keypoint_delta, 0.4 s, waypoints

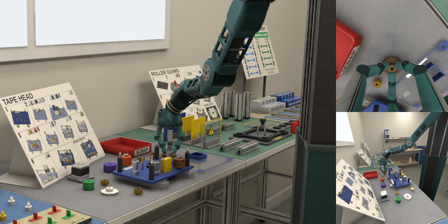R 18 525 2003, 0 100 0, 88 0 -47, 17, tips 0 -17 152, 15 8 152, -14 8 152. Base. Camera 1401, 0 19 98, 100 -3 0

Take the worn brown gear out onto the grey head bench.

R500505500513499494488500508t500508497i490495495m510495495 B500500500
